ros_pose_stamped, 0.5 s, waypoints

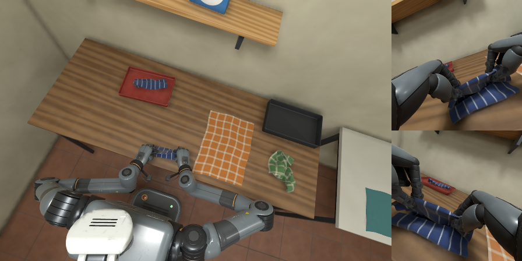R 439 -40 76, 29 40 -87, 91 16 38, 0, tips 16 37 124, 24 50 125, 6 47 124, -14 42 56. L 405 64 91, 41 -29 -87, -91 -16 -37, 0, tips 16 -36 124, 24 -49 124, 6 -47 124, -14 -43 56. Base. Camera 201 -104 1146, 35 0 -94, 30 -95 11
right_pose: {position: {x: 0.4389, y: -0.0402, z: 0.0757}, orientation: {x: -0.597, y: -0.760, z: -0.257, w: 0.008}}
right_gripper: {position: 0.0000}
right_thumb: {thumb_x: 0.0162, thumb_y: 0.0368, thumb_z: 0.1242}
right_index: {index_x: 0.0237, index_y: 0.0499, index_z: 0.1248}
right_middle: {middle_x: 0.0056, middle_y: 0.0474, middle_z: 0.1244}
right_ring: {ring_x: -0.0135, ring_y: 0.0425, ring_z: 0.0561}
left_pose: {position: {x: 0.4051, y: 0.0642, z: 0.0915}, orientation: {x: -0.719, y: 0.646, z: -0.256, w: 0.031}}
left_gripper: {position: 0.0000}
left_thumb: {thumb_x: 0.0155, thumb_y: -0.0362, thumb_z: 0.1243}
left_index: {index_x: 0.0236, index_y: -0.0488, index_z: 0.1244}
left_middle: {middle_x: 0.0056, middle_y: -0.0466, middle_z: 0.1239}
left_ring: {ring_x: -0.0136, ring_y: -0.0428, ring_z: 0.0562}
base: {forward: 0.0000, left: 0.0000, turn_left: 0.000}

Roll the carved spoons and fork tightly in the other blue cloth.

right_pose: {position: {x: 0.4263, y: -0.0419, z: 0.0699}, orientation: {x: -0.583, y: -0.758, z: -0.292, w: -0.026}}
right_thumb: {thumb_x: 0.0177, thumb_y: 0.0482, thumb_z: 0.1207}
right_index: {index_x: 0.0233, index_y: 0.0454, index_z: 0.1235}
right_middle: {middle_x: 0.0056, middle_y: 0.0441, middle_z: 0.1229}
right_ring: {ring_x: -0.0134, ring_y: 0.0423, ring_z: 0.0565}
left_pose: {position: {x: 0.3919, y: 0.0642, z: 0.0837}, orientation: {x: -0.706, y: 0.645, z: -0.286, w: 0.067}}
left_thumb: {thumb_x: 0.0171, thumb_y: -0.0474, thumb_z: 0.1210}
left_index: {index_x: 0.0236, index_y: -0.0432, index_z: 0.1225}
left_middle: {middle_x: 0.0056, middle_y: -0.0432, middle_z: 0.1221}
left_ring: {ring_x: -0.0135, ring_y: -0.0428, ring_z: 0.0562}
base: {forward: -0.0002, left: 0.0000, turn_left: 0.000}
